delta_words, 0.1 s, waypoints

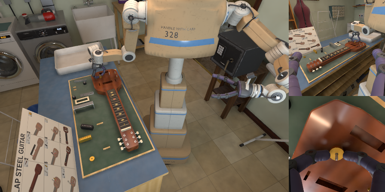R -352 832 1029, 0 100 1, 64 0 77, 20, tips 0 -19 129, 0 18 130. L 323 516 572, -95 7 30, 30 0 96, 126, tips 0 75 146, 0 -74 147. Base. Camera 888, 0 71 70, 100 1 0

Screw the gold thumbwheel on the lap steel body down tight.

R right 0 ccw 17 open 7t500495500i500504500 L right 0 B500500499
